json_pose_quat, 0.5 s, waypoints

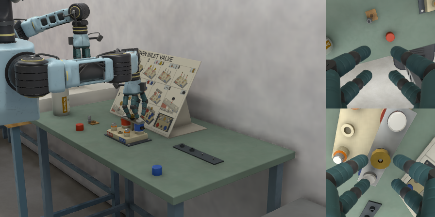R 525 51 871, 4 -8 -100, 85 53 0, 30, tips 19 -23 131, 19 23 131, -19 23 131, -19 -23 131. L 402 284 1033, 0 0 -100, -17 -99 0, 24, tips 19 20 131, 19 -20 131, -19 -19 131, -19 19 131. Base. Camera -226 -1439 1354, 49 83 -27, 86 -51 -1
{"right": {"position": [0.525, 0.051, 0.871], "rotation": [0.037, 0.486, 0.873, -0.023], "gripper": 0.030, "thumb": [0.019, -0.023, 0.131], "index": [0.019, 0.023, 0.131], "middle": [-0.019, 0.023, 0.131], "ring": [-0.019, -0.023, 0.131]}, "left": {"position": [0.402, 0.284, 1.033], "rotation": [0.001, 0.996, -0.086, 0.001], "gripper": 0.024, "thumb": [0.019, 0.020, 0.131], "index": [0.019, -0.020, 0.131], "middle": [-0.019, -0.019, 0.131], "ring": [-0.019, 0.019, 0.131]}, "base": [0.000, 0.000, 0.000]}

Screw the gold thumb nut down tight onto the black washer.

{"right": {"position": [0.529, 0.053, 0.870], "rotation": [0.040, 0.364, 0.930, -0.018], "thumb": [0.019, -0.023, 0.130]}, "left": {"thumb": [0.019, 0.020, 0.132], "middle": [-0.019, -0.019, 0.130], "ring": [-0.019, 0.019, 0.130]}}
